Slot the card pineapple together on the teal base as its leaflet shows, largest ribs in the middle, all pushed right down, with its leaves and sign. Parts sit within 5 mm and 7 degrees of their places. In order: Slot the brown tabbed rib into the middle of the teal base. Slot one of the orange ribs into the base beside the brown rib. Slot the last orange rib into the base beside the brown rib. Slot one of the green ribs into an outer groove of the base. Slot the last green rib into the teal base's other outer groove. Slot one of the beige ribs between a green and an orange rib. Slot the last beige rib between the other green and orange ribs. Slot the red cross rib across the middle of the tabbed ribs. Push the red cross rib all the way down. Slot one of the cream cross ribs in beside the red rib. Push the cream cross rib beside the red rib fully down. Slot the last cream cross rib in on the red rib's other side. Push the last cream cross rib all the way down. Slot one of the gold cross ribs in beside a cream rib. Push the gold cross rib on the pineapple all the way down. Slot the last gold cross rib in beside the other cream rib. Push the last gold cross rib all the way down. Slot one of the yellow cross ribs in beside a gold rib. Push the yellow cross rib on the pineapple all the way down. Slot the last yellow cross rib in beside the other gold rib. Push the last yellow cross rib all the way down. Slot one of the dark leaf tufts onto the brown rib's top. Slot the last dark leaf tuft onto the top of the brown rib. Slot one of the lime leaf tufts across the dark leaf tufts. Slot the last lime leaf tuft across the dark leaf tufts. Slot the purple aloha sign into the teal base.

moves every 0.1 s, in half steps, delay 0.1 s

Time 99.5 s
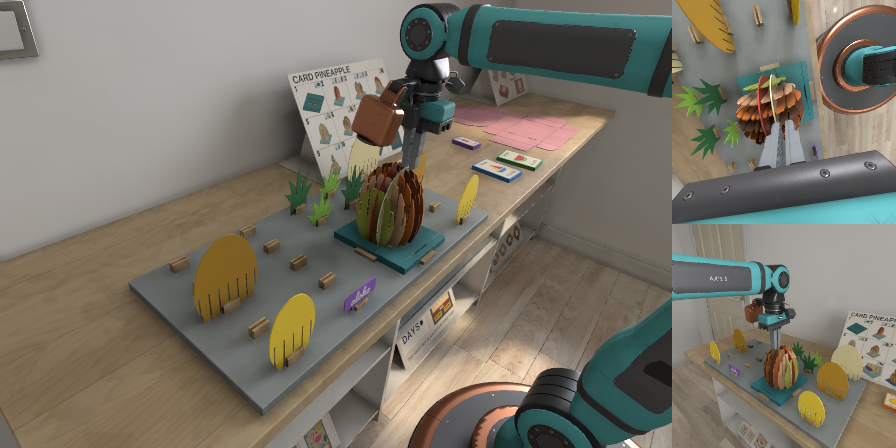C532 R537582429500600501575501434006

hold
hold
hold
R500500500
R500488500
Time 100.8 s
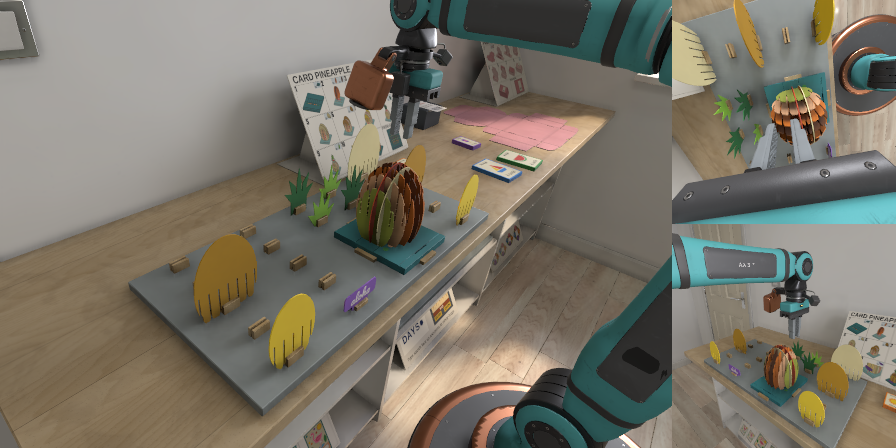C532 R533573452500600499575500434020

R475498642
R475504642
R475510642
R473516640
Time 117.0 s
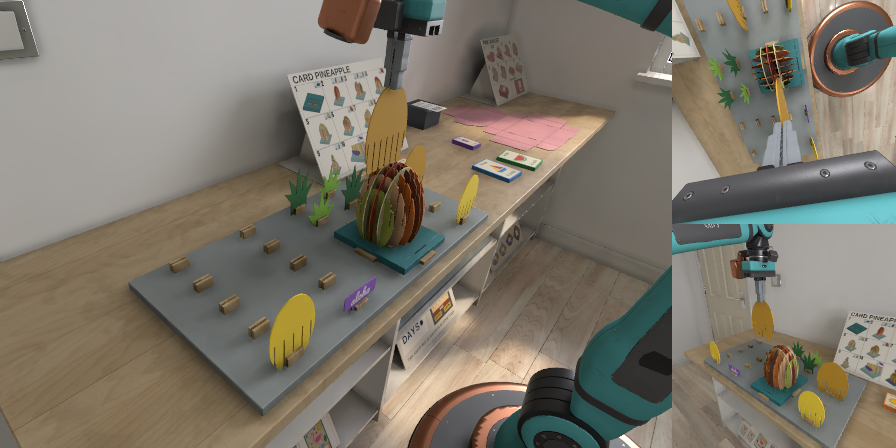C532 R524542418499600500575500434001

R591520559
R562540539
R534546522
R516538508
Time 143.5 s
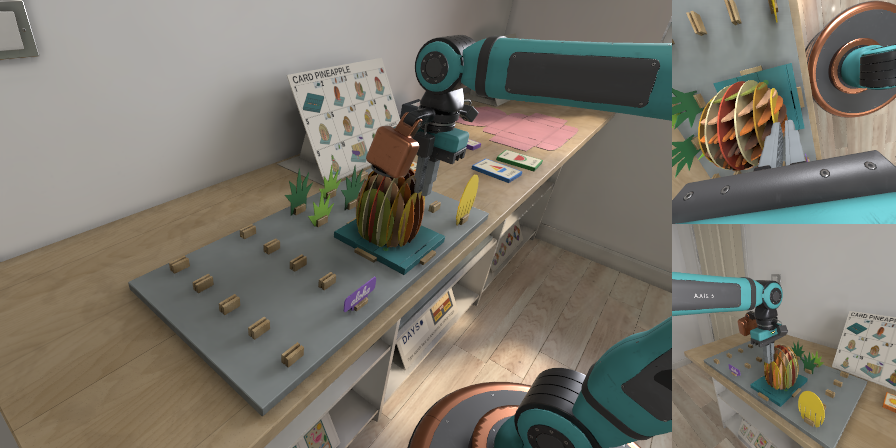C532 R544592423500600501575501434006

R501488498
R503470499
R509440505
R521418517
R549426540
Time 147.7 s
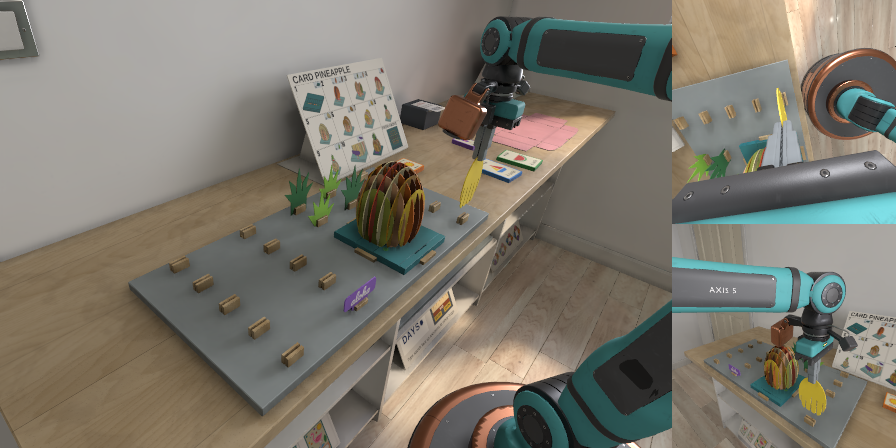C532 R579584455500600500575500434001

R442378484
R422388480
R406400476
R392412473
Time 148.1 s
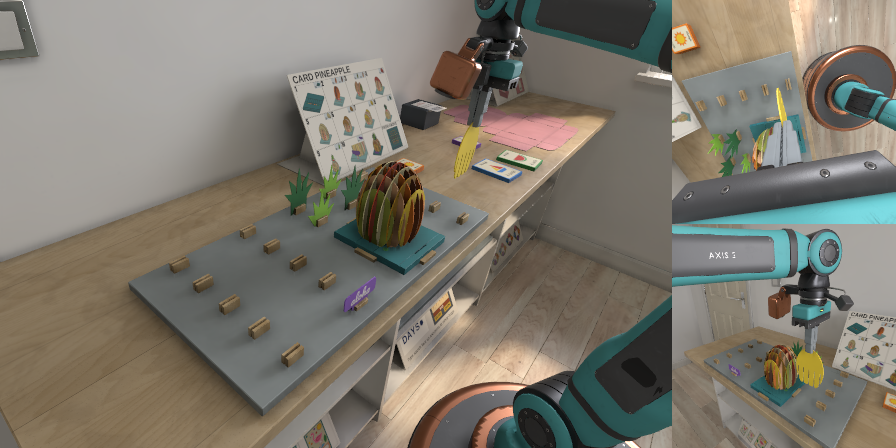C532 R568564452500600500575500434001

R385424470
R377434469
R371444467
R367458467
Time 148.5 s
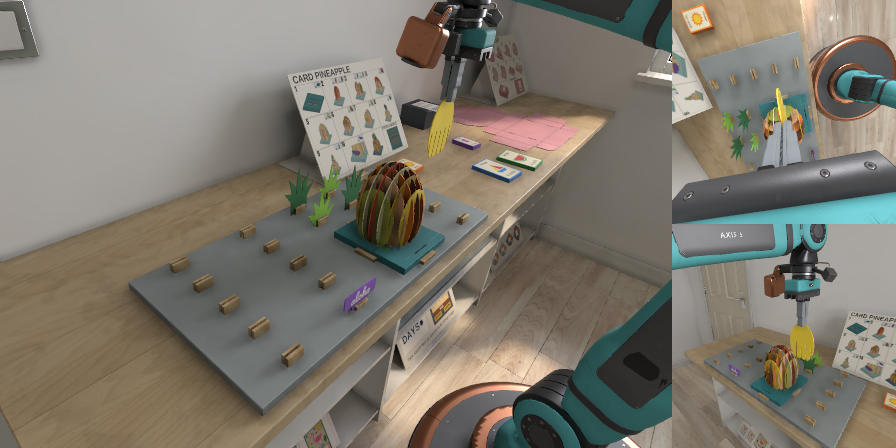C532 R550553448501600500575500434001

R363470466
R369492468
R381520471
R408544477
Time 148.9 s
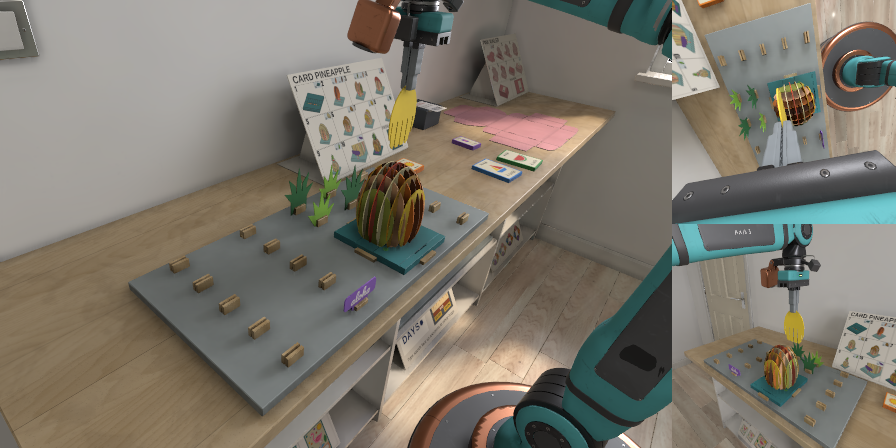C532 R531550445501600501575500433001

R444558485
R474556490
R491542495
R499524497
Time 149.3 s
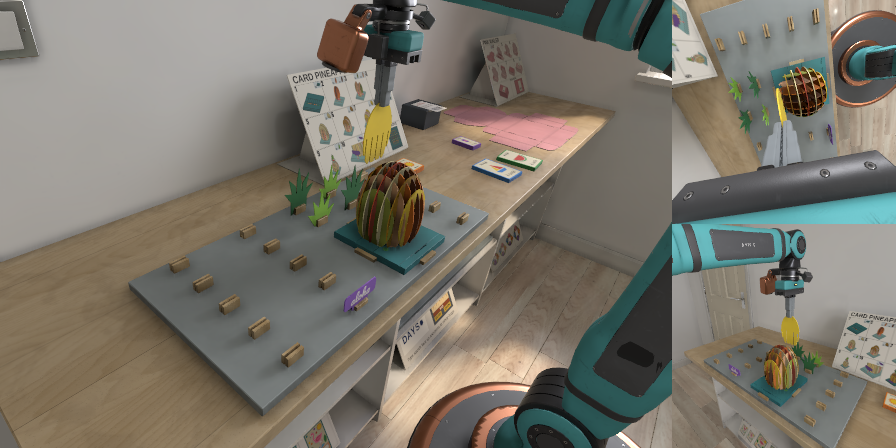C532 R522559442500600500575500434001

R501512498
hold
hold
hold
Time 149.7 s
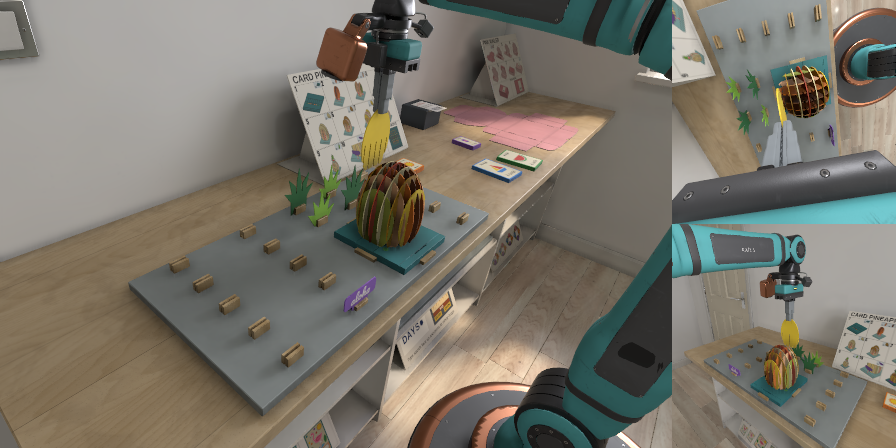C532 R522561442500600500575500434001

hold
R503500499499500497500
R503504499497500497500
R501508498
R501510498
R503514499
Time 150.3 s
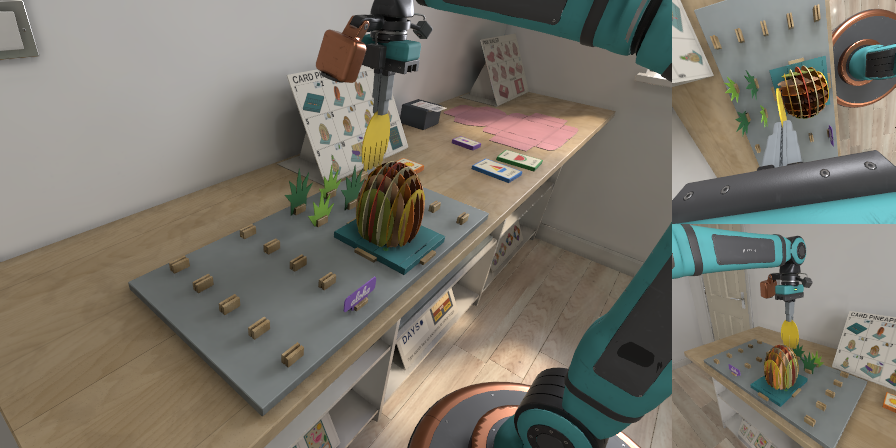C532 R522562442501600499575498434001

R503522499
R503542499
R501560498
R501576498
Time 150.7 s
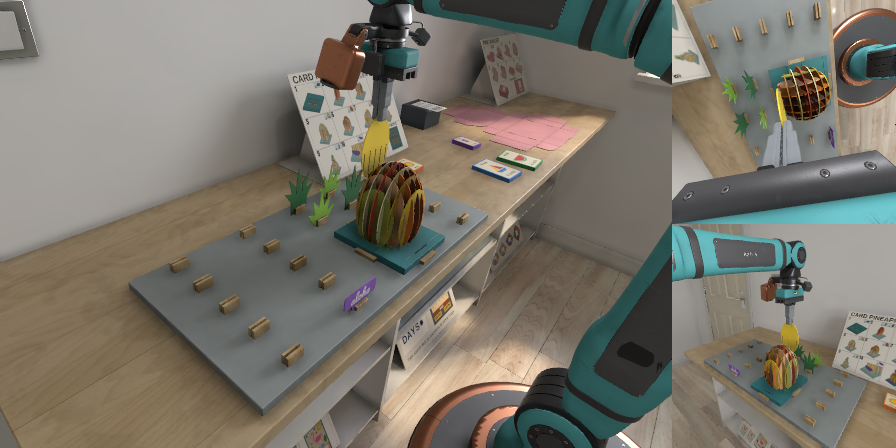C532 R522565442502600499575498434001

R501580498
R503572499
R503558499
R503552499500500500500
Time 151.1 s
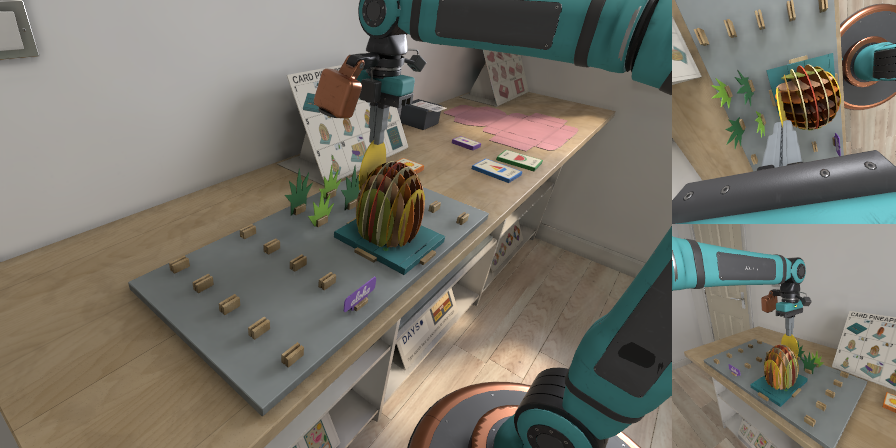C532 R522578442502600499575498434001

R503550499
R501540498
R501526498
hold
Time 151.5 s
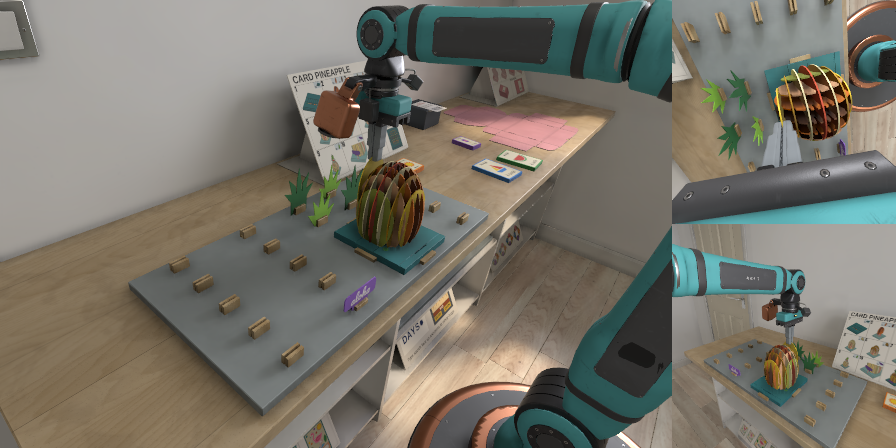C532 R522586442502600499575498434001

R503504499
hold
hold
hold
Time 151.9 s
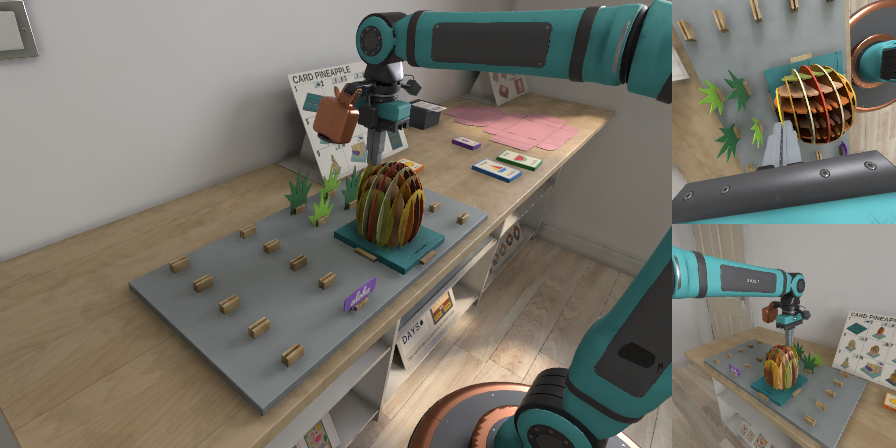C532 R522588442502600499575498434001

R501498498500500500510
R501498498500500500507
hold
hold
R503492499
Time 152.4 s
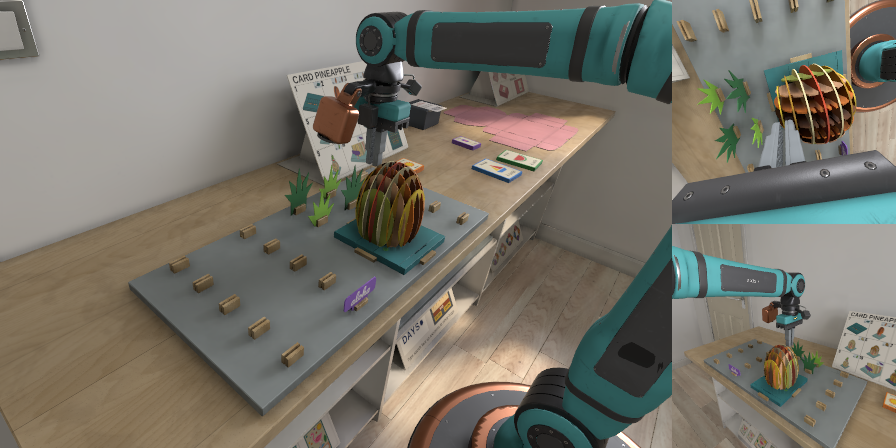C532 R522588442502600499575498434006

R503482499503500503500
R497478503
R490482509503500503500
R487500512
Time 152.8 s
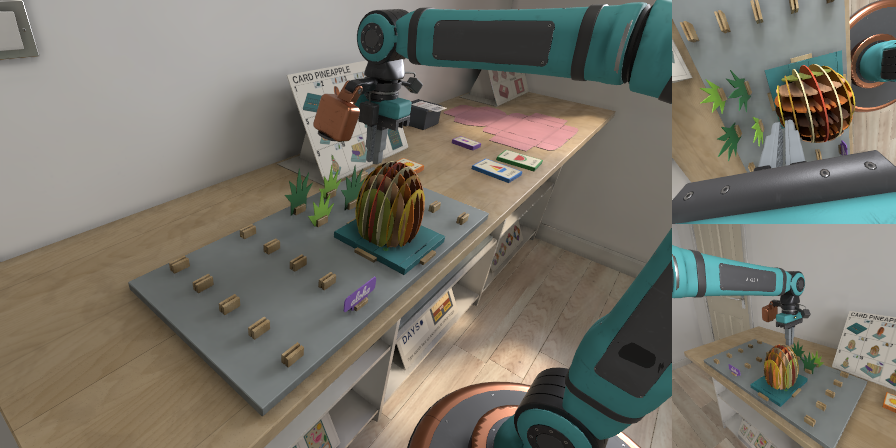C532 R522586442501600499575499434006

R489522511
R494534504
R500536500
R501530498
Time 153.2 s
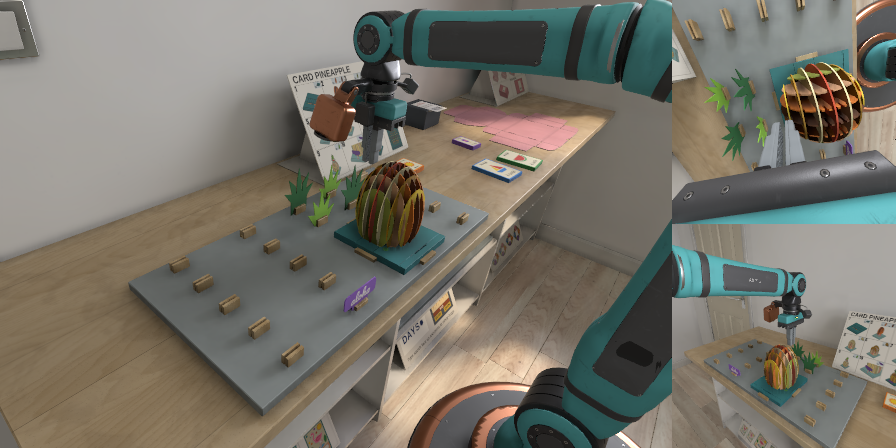C532 R520588444500600500575500434006

R503522499
R500514500
hold
hold
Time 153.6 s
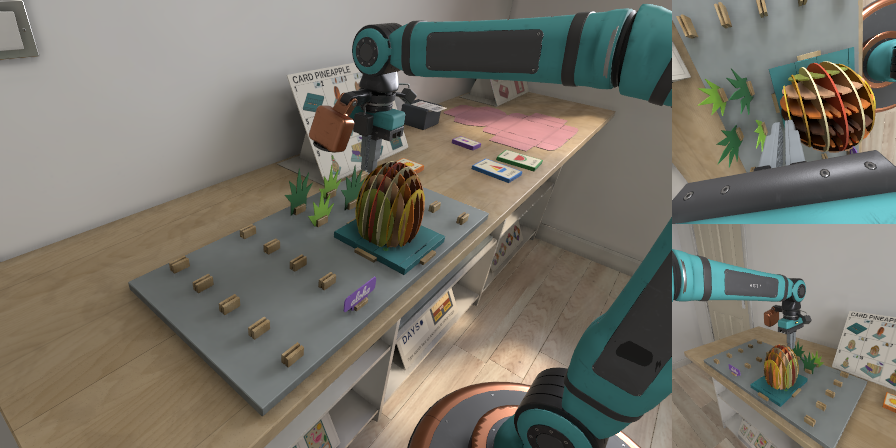C532 R520592444500600500575500434006

hold
R503494499
R503480499
R501454503
R498422512
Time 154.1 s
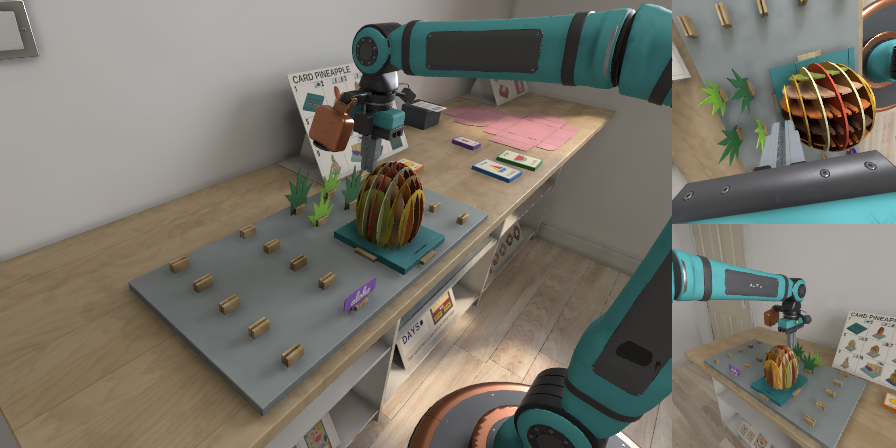C532 R520591444500600500575500434006

R492424538
R482456574
R477504598
R473544603
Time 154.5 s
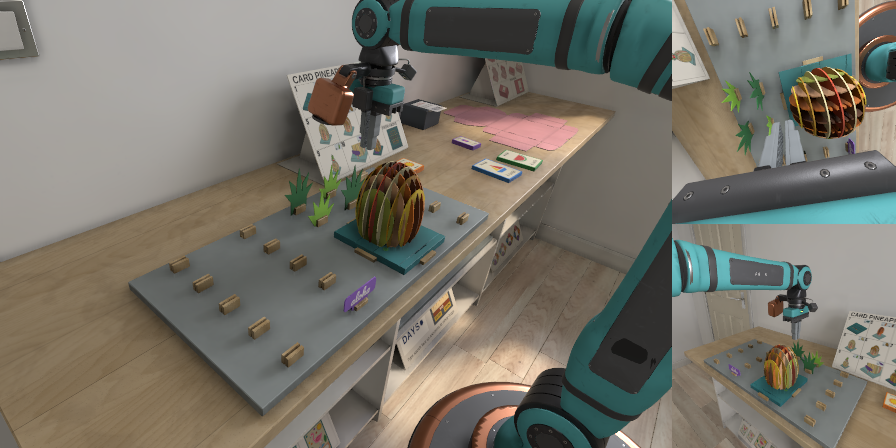C532 R518582451500600500575500434006

R480566584500500500514
R486568557
R494558532
R499542514
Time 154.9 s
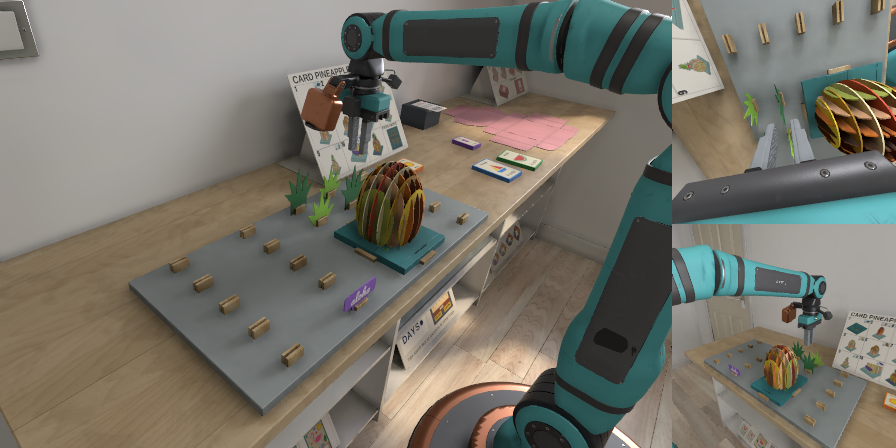C532 R515591464500600499575499434020

R500526504
hold
hold
hold
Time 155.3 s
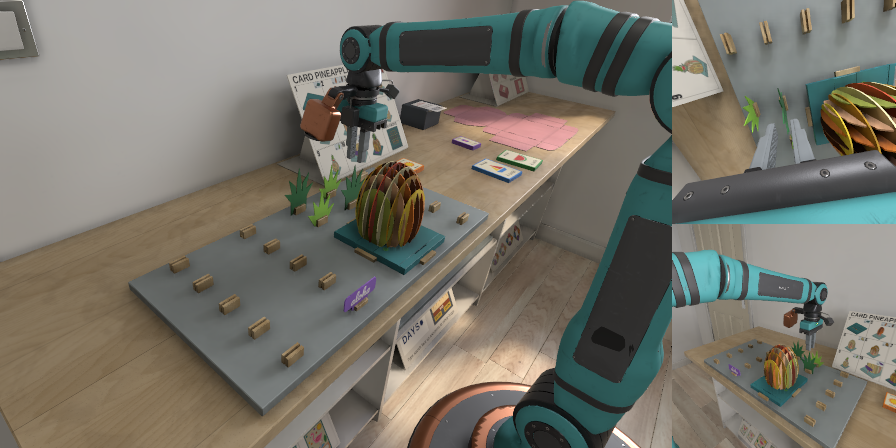C532 R514596465500600500575500434020

hold
R501516498
R501532498
R501546498
R503546499
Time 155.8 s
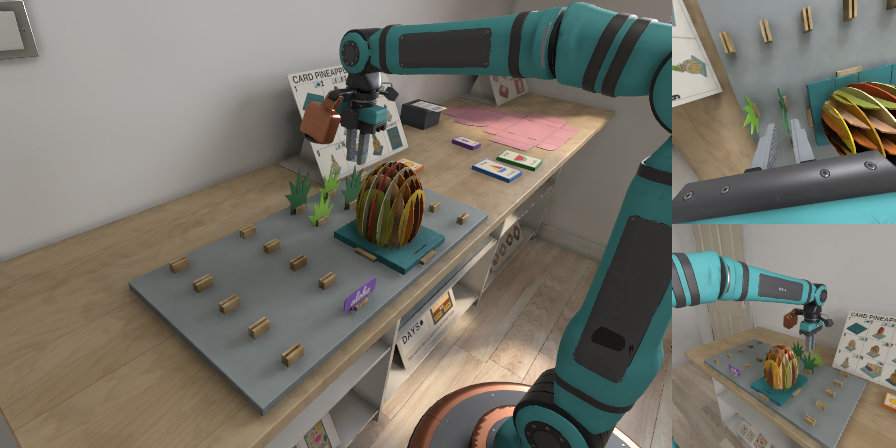C532 R514598465500600500575500434020

R503534499
R503522499
R501512498
hold
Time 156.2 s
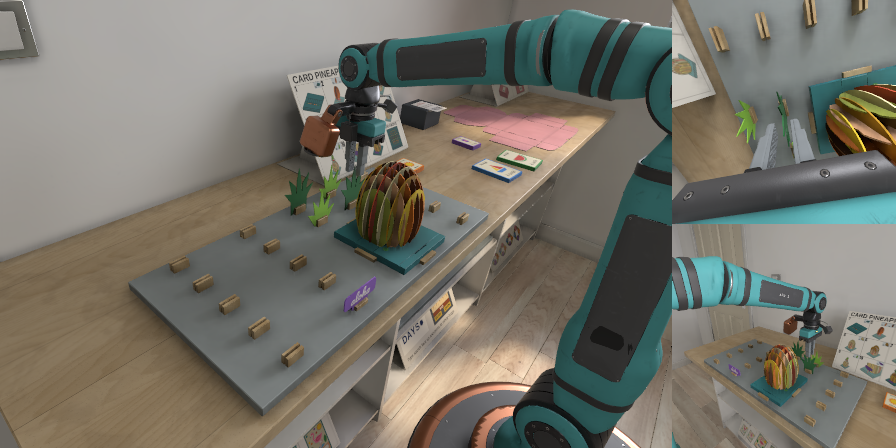C532 R514605465500600500575500434020

hold
R503498499500500500480
hold
hold
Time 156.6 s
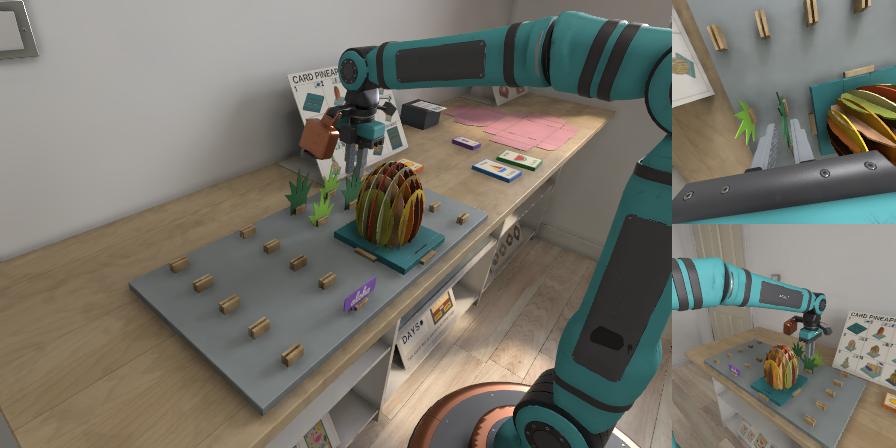C532 R514605465500600500575500434001

hold
R501494498
R501474498
R501448498
R503422499
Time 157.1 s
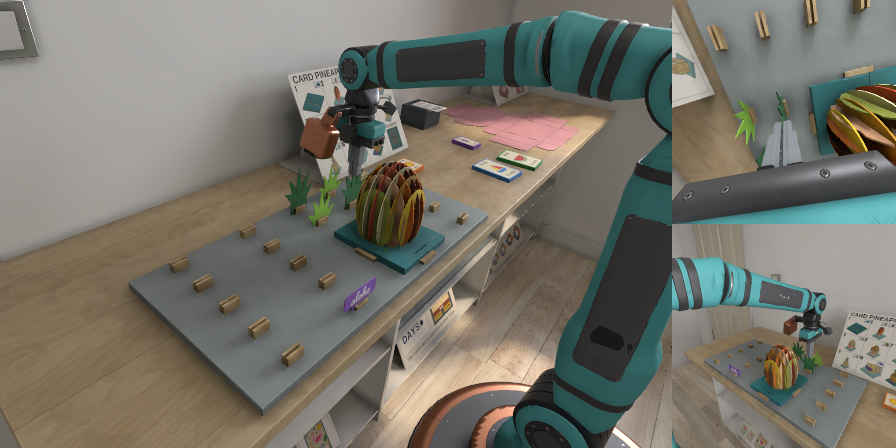C532 R514604465500600500575500434001

R503404497
R509386488
R516376474
R527372457
